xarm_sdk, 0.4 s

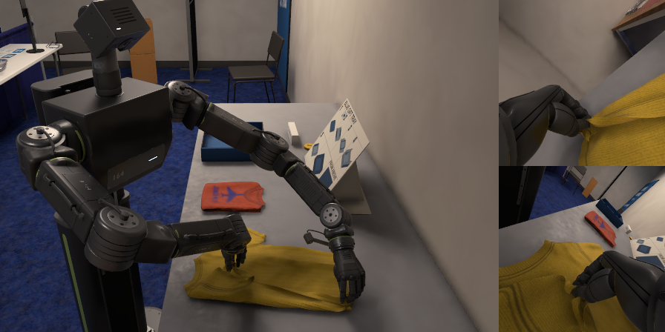R 372 66 32, 0 0 -100, -60 80 0, 0, tips 11 32 105, 18 41 105, 4 41 105, -11 38 102, -23 40 92. L 677 131 30, 21 -22 -95, -65 70 -31, 0, tips 11 -35 104, 18 -40 105, 3 -42 106, -10 -38 102, -24 -40 92. Base. Camera 939 -651 808, -51 73 -46, 82 58 1
right.set_servo_cartesian([372.1, 65.8, 32.3, -180.0, -0.2, -143.1])
right.set_gripper_position(0)
right.move_thumb(11.5, 31.6, 104.9)
right.move_index(17.8, 41.4, 105.2)
right.move_middle(4.2, 41.4, 105.3)
right.move_ring(-11.0, 38.3, 102.5)
right.move_little(-22.9, 39.6, 92.0)
left.set_servo_cartesian([677.3, 131.4, 30.3, -162.1, 0.3, -137.1])
left.set_gripper_position(0)
left.move_thumb(11.1, -34.8, 103.8)
left.move_index(18.4, -40.4, 104.9)
left.move_middle(2.6, -41.6, 105.9)
left.move_ring(-10.4, -38.0, 102.0)
left.move_little(-23.6, -40.0, 92.0)
base.move(0.0, 0.0, 0.0)

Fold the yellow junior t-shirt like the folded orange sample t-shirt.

right.set_servo_cartesian([372.1, 65.8, 32.3, -180.0, -0.1, -143.1])
right.move_thumb(18.6, 71.1, 80.4)
right.move_index(15.3, 20.2, 93.5)
right.move_middle(4.4, 31.0, 99.3)
right.move_ring(-10.9, 39.1, 102.4)
right.move_little(-22.9, 40.3, 92.0)
left.set_servo_cartesian([692.6, 102.5, 42.6, -165.3, -0.1, -137.2])
left.set_gripper_position(5)
left.move_thumb(18.4, -69.9, 81.2)
left.move_index(14.7, -18.6, 92.6)
left.move_middle(4.8, -28.5, 98.3)
left.move_ring(-10.3, -37.7, 101.7)
base.move(0.1, 0.0, 0.0)
